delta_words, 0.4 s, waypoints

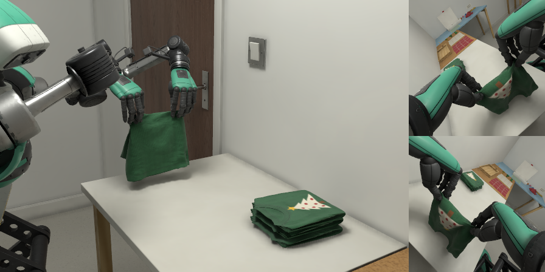R -198 372 1341, 12 99 9, 75 -3 -67, 3, tips 16 36 125, 22 53 126, 4 55 125, -13 47 122, -28 49 110. L -89 373 1404, -13 99 -8, -30 4 95, 2, tips 15 -34 125, 21 -51 126, 3 -52 125, -13 -47 122, -28 -49 109. Base. Camera 593, 0 30 95, 100 -1 0

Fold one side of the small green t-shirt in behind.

R up 1 tipaway 0 close 3t503538481i498477489m500491495r500500500l500500500 L right 0 tipaway 0 close 2t505461481i497523489m502510495r500501500l500500500 B500500500
